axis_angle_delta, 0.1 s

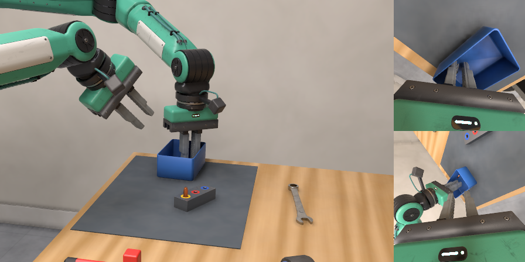R 651 30 147, 43 57 -70, -42 -57 -71, 22. L 711 175 19, -1 0 -100, -78 -63 1, 13. Camera 989 -940 424, -22 93 -28, 97 24 3

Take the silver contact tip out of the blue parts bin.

right position: 0.0 0.0 0.0
left position: 0.1 -0.1 -0.2
